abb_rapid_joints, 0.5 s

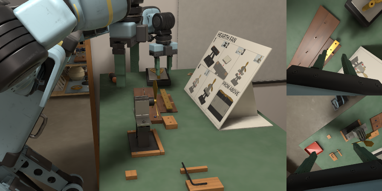R joints 5 109 61 124 -56 106 -108, 345 -342 255, 0 0 -100, 34 94 0, 110. L joints 134 37 -94 98 100 -92 -10, 532 177 111, 0 0 -100, 94 34 0, 45. Torso joints 337. Base. Camera 295 -996 440, 12 93 -34, 99 -13 -2
T_ROB_R: MoveAbsJ [5.3,109.1,61.3,123.6,-55.8,106.0,-107.7], vmax, fine, tool0;
T_ROB_R: g_MoveTo 110.0;
T_ROB_L: MoveAbsJ [133.7,37.1,-94.1,97.5,99.8,-91.7,-10.1], vmax, fine, tool0;
T_ROB_L: g_MoveTo 44.6;
Set_torso [336.7];
Set_base [0.0,0.0,0.0];

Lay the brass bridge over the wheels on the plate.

T_ROB_R: MoveAbsJ [5.5,109.2,61.5,123.4,-55.5,106.2,-107.6], vmax, fine, tool0;
T_ROB_L: MoveAbsJ [130.7,25.9,-93.3,94.5,98.3,-89.5,-26.1], vmax, fine, tool0;
Set_torso [334.7];
Set_base [0.0,-0.1,0.0];
